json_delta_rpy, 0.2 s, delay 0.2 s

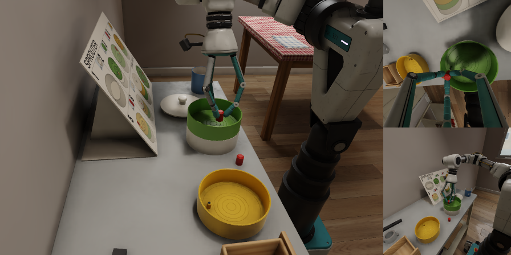R 370 63 969, -7 29 -95, -67 -73 -17, 13, tips 0 -12 198, 11 7 198, -12 7 198. Camera 504 636 1336, -9 -81 -58, -100 7 6

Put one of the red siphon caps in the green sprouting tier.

{"arm": {"position": {"x": 0.4, "y": 0.5, "z": -4.9}, "rotation": {"roll": 1.1, "pitch": 0.3, "yaw": 0.8}, "grip": 0.00}}
